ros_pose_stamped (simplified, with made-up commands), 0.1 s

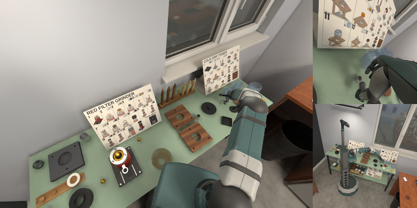R 789 -133 22, 0 0 -100, 98 -20 0, 16, tips 17 25 106, 17 68 107, 7 43 74. Base. Head 19 54. Camera 9 196 861, 55 19 -81, 32 -95 0
pose: {position: {x: 0.7890, y: -0.1329, z: 0.0217}, orientation: {x: 0.774, y: 0.633, z: 0.001, w: 0.002}}
gripper: {position: 0.0162}
thumb: {thumb_x: 0.0169, thumb_y: 0.0247, thumb_z: 0.1062}
index: {index_x: 0.0171, index_y: 0.0682, index_z: 0.1071}
middle: {middle_x: 0.0065, middle_y: 0.0434, middle_z: 0.0737}
base: {forward: 0.0000, left: 0.0000, turn_left: 0.000}
head: {pan: 0.324, tilt: 0.949}

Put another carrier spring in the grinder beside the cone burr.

pose: {position: {x: 0.7880, y: -0.1268, z: 0.0066}, orientation: {x: 0.773, y: 0.635, z: 0.000, w: 0.001}}
gripper: {position: 0.0141}
thumb: {thumb_x: 0.0169, thumb_y: 0.0277, thumb_z: 0.1052}
index: {index_x: 0.0171, index_y: 0.0662, index_z: 0.1061}
middle: {middle_x: 0.0065, middle_y: 0.0434, middle_z: 0.0727}
